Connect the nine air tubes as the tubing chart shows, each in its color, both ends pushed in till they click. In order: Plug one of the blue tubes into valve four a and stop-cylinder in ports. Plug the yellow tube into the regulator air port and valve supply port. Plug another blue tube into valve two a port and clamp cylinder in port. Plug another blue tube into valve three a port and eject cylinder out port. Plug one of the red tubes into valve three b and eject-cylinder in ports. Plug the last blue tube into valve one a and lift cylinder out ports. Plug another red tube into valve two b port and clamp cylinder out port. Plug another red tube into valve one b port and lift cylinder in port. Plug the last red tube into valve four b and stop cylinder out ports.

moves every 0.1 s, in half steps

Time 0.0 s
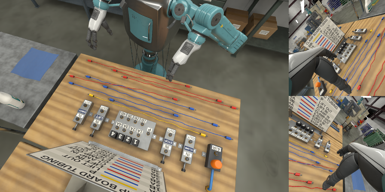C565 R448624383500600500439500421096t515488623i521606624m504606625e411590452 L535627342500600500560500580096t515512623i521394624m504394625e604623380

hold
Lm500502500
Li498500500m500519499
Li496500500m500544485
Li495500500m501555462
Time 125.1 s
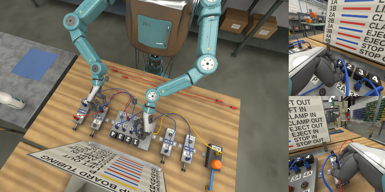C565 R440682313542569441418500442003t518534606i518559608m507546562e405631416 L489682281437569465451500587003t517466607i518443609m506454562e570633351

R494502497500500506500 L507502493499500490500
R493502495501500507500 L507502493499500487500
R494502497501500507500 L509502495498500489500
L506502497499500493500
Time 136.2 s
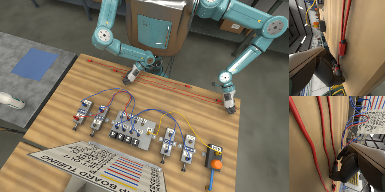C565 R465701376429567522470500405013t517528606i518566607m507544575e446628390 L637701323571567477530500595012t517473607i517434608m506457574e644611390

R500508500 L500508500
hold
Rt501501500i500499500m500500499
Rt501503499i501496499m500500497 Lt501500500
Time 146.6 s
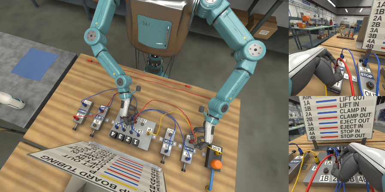C565 R488684298557571457443496418002t517535607i518559608m507545562e434637397 L560683272435572476471505596003t518466606i518442608m506454562e620624363

R500512500 L500514500
R500512500499500501500 L500514500
R500516500t502513493i503487493m500500501 L501514501501498499500
R500518500499500501500t501515491i503485491 L501518501t501487493i503513492
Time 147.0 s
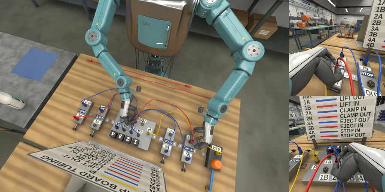C565 R488686298556570457443495418002t519535606i519559608m507545562e435638398 L560685272435572476471505595003t518466606i518442608m506454562e620626363

R500520500500500503500t501518489i502483489 L501520501t502484492i504517490m500501501
R499518499498500504500t502520488i501482488 L501520501503500497500t501482490i504519488
R499518499t502522486i502480486 L501518501t502480488i505520486
Rt502524484i503478484 Lt502478486i505522484
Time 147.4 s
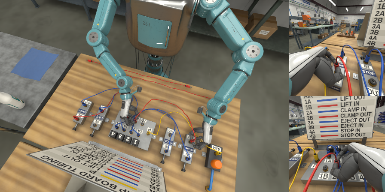C565 R488687298555571456443493418002t519535606i519559608m507545563e436640398 L560687272435573476470505595002t519466606i518441608m506455563e619626363

Lt502477485i505523483
R500510500
hold
hold
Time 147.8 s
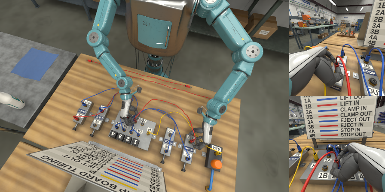C565 R488688298555571456443493418002t520535607i519559608m507545563e436640398 L560687272436573477470505595002t519465606i519441609m506455563e619627363

hold
hold
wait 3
R499506499i505478485 L499506501
R499504499500500500500t500518489i503484490m500500502 Lt501483491i503517488m500500502
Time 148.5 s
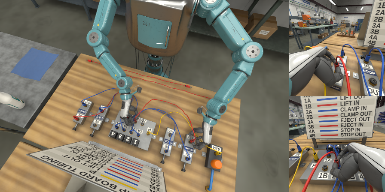C565 R488688298555571456443493418002t520535607i518559608m507545563e436640398 L560687272436573477470504595002t519465606i519441609m506455563e619627363

Rt499505496i501497496m500499504 L499504501t500496497i501504495m500501507
R500502500t498494499i499506499m500499509 Lt499506500i499494499m500501507
R499500499t498492500i499508500m500500508 L500500500t498508501i498492499m500500506
R499496499t498491501i499508501m499500509 Lt498509502i498492500m500500506
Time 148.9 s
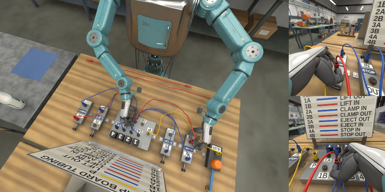C565 R488688298555571456443493418010t518529606i518565607m507544572e436640398 L560688272436573477470504595010t517471606i518435607m506456571e619627363

Rt499496501i499504501m499500505 L500496500t499504501i499496500
Ri500500501m500500502 Lt500501500i500500501
Rt500501500i500499500 Lt500499500
Rm500500499 Li500501500
L500498500t500499500
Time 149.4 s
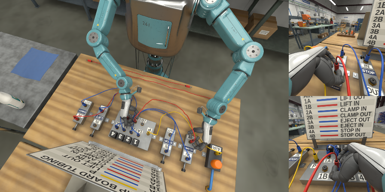C565 R488688298555571456443493418013t517528606i518566608m506544574e436640398 L560687272436573477470504595012t517473607i517434608m506457574e619626363

R500492500500500497500 L500488500501500504500
R503484500503500494500 L500478500501500507500
R507480499505500493500 L493474501502500509500
R514484501505500490500 L486476505504500507500
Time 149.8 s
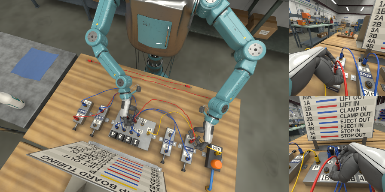C565 R489685298558570457443497418012t517528606i518566608m506544574e435639398 L559683272432570478470501595012t517472607i517434608m506456574e620624363

R524486511505500490500 L481482515504500507500
R527490521505500493500e496496501 L482490525502500509500
R523496522502500496500e494498503 L486498526
R515502516e496504504 L492502521
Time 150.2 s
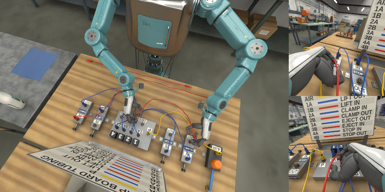C565 R494683302561567458443501418012t517528606i518566608m506544574e434638398 L556681277429568479470499595012t517472607i517434608m506456574e622624365

R505512509e501508504 L495512510501502501500
R500518500e506508503 L500520500
R497522497503500500500e508508500 L502522496501500499500
R494528497 L503530497
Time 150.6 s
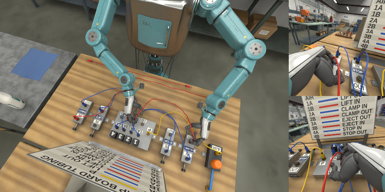C565 R494684302561568458443501418012t517528606i518566607m506544574e435639398 L555683277429567479471499596012t517472607i518434607m506457574e622625365

R494534497506500500500 L503536497504500496500
R496540498 L503542500
R496546498507502499500i498501501m500500502 L501546501509500498500i499499501
R496550498 L501552501
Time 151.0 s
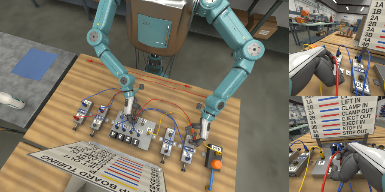C565 R494686302560568458443500418011t517528606i519565607m506543573e436640398 L556684277430569479471500596011t517472606i519435607m506457573e621626365

R496544498i498502502 Li498498502
R496544498509502498500i497502502
Lm500500502
Ri497503502m501501503 Li497497502
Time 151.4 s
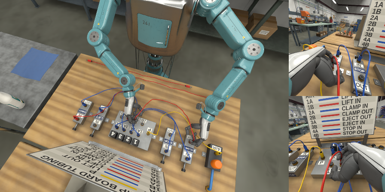C565 R494686302559569458443499418011t517528606i519565607m506543573e437640398 L556685277431569479471500596011t517472606i519435607m506457574e621627365

Ri496503502
Le494516503
Ri496503503 Li496496503e495528510
Ri496504503 Le495538513
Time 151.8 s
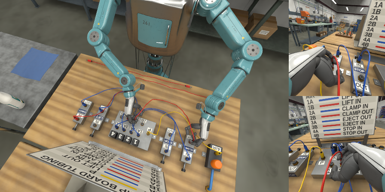C565 R494686301559569458443499418011t517528606i518565607m507543574e437640398 L556684277430569479471500596011t517472606i518435607m506457574e621629366

Le495540515
Rm499501503 Lm500499502e494542517
Le491544517
Li496495503e489546518
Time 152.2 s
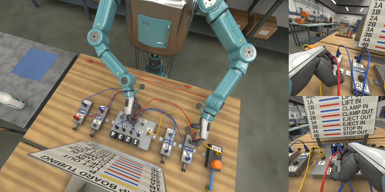C565 R494686302560569458443499418012t517528606i518566608m507543574e437640398 L556684277430568478471501596011t517472606i518435607m506457574e620636369

Le485548519
Ri496504502 Le482548519
Le478550520
Lm499500501e474552521
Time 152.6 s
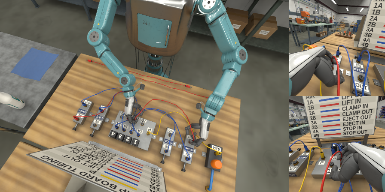C565 R494686302560569458443499418012t517528606i518566608m506543574e437640398 L555684277430568478471501596011t517472606i518434607m507456575e618644373

Le469554523
Le464554522
Le458554522
Li495495503e451552520
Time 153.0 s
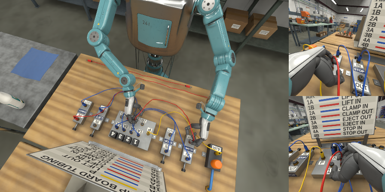C565 R494686302560569458443499418012t517528606i518566608m506543574e437640398 L556684277430568478471501596011t517472606i518435607m506456575e611654377

Rm499501502 Le445550520
Le438546518
Ri495505503 Li495494503e434542517
Le431538514
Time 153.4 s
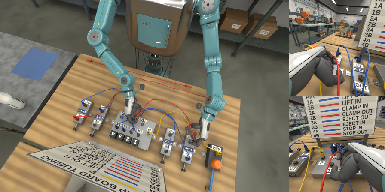C565 R494686302560569458443499418012t517528606i518566608m506544574e437640398 L556684277430568478471501596012t517472606i518434608m506456575e599663380

Le429532511
Le425524509
Rm499500502 Le423518505
Le422512501
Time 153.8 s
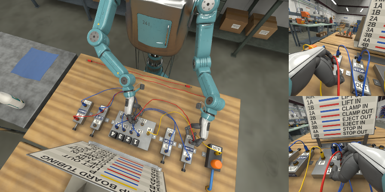C565 R494686302560568458443499418012t517528606i518566608m506544574e437640398 L556684277430568478471501596012t517472606i518434608m506456575e585668381

R493544498 Lm500500499e426506499
R494532500507502496500 L501534501
R496516501 L501522501510500502500
R494500497504502496500 L500506503507500505500e513502505
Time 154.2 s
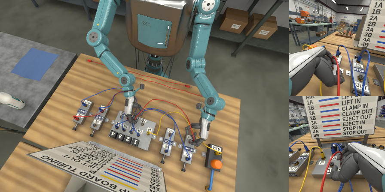C565 R494685302560568459443500418013t517528606i517567609m506544576e436640398 L556684277430569479471500596012t517472606i517434608m506456574e575668380

R492484491i495504501 L501488501504498504500i495494502e524500503
R484478482502500496500 L506480489501498504500e532490490
R478480479i496500499m500500499 L510478475i496499499e524480476
R469480490i500496498 L510484475i499504498
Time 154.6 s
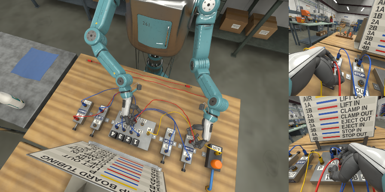C565 R491681299561568459443501418015t517528606i516571610m505543576e434637397 L557680274429567479470499595015t517472606i516428610m506456574e581667379

R460476507i501495497e461478508 L512488481i501506497
R454460523501500504500m501500499 L526484493
R450442534504498510500 L542476505
R455424543512496522500 L550462514500502494500
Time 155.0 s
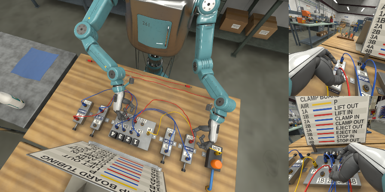C565 R480671304558571461444500417012t517528606i517567608m506543574e423631400 L563676273429568479470499596012t517472607i517433608m506456574e584664376

R457418550517494533500e449410503 L546448521501506486500
R450442570519494539500e448416515 L527438527501508472500
R436476588519494539500e445440531 L510436537501510459500
R429498597520492536500e444458543 L500452557499512455500
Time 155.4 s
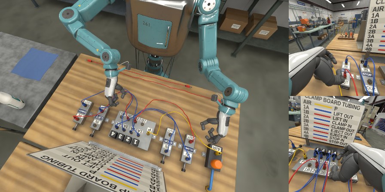C565 R468661320537589473447496415012t517528606i517567608m506543574e412615404 L569663280445582483477505597012t517472607i517433608m506456574e591662375

R427504598520492536500e447462546 L498476575499514455500
R429508597518494538500 L497496586501514456500
R430512596519494539500 L499508591502514455500
R429518594521494538500 L497516589501514453500
